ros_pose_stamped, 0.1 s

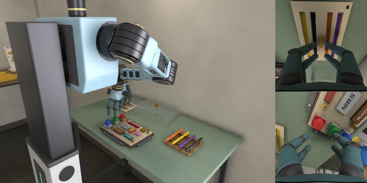R 297 134 72, -9 12 -99, -87 -49 2, 58, tips 19 -37 131, 19 37 133, -19 37 131, -19 -37 131. L 476 249 36, 1 -8 -100, 100 7 0, 19, tips 19 17 130, 19 -18 130, -19 -16 130, -19 17 130. Base. Camera -318 -652 557, 67 66 -35, 70 -71 0
right_pose: {position: {x: 0.2970, y: 0.1344, z: 0.0719}, orientation: {x: -0.859, y: 0.506, z: 0.070, w: 0.028}}
right_gripper: {position: 0.0581}
right_thumb: {thumb_x: 0.0188, thumb_y: -0.0371, thumb_z: 0.1307}
right_index: {index_x: 0.0186, index_y: 0.0372, index_z: 0.1334}
right_middle: {middle_x: -0.0186, middle_y: 0.0370, middle_z: 0.1311}
right_ring: {ring_x: -0.0186, ring_y: -0.0369, ring_z: 0.1312}
left_pose: {position: {x: 0.4757, y: 0.2493, z: 0.0360}, orientation: {x: 0.683, y: 0.729, z: -0.027, w: 0.030}}
left_gripper: {position: 0.0188}
left_thumb: {thumb_x: 0.0186, thumb_y: 0.0174, thumb_z: 0.1301}
left_index: {index_x: 0.0186, index_y: -0.0176, index_z: 0.1303}
left_middle: {middle_x: -0.0186, middle_y: -0.0159, middle_z: 0.1301}
left_ring: {ring_x: -0.0186, ring_y: 0.0167, ring_z: 0.1300}
base: {forward: 0.0000, left: 0.0000, turn_left: 0.000}

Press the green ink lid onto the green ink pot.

right_pose: {position: {x: 0.2778, y: 0.1350, z: 0.0788}, orientation: {x: -0.859, y: 0.505, z: 0.069, w: 0.040}}
right_gripper: {position: 0.0588}
right_thumb: {thumb_x: 0.0188, thumb_y: -0.0373, thumb_z: 0.1307}
right_index: {index_x: 0.0186, index_y: 0.0380, index_z: 0.1343}
right_middle: {middle_x: -0.0186, middle_y: 0.0374, middle_z: 0.1311}
right_ring: {ring_x: -0.0186, ring_y: -0.0373, ring_z: 0.1312}
left_pose: {position: {x: 0.4760, y: 0.2486, z: 0.0259}, orientation: {x: 0.686, y: 0.726, z: -0.028, w: 0.030}}
left_gripper: {position: 0.0000}
left_thumb: {thumb_x: 0.0186, thumb_y: 0.0075, thumb_z: 0.1262}
left_index: {index_x: 0.0186, index_y: -0.0014, index_z: 0.1238}
left_middle: {middle_x: -0.0186, middle_y: -0.0002, middle_z: 0.1237}
left_ring: {ring_x: -0.0186, ring_y: 0.0016, ring_z: 0.1235}
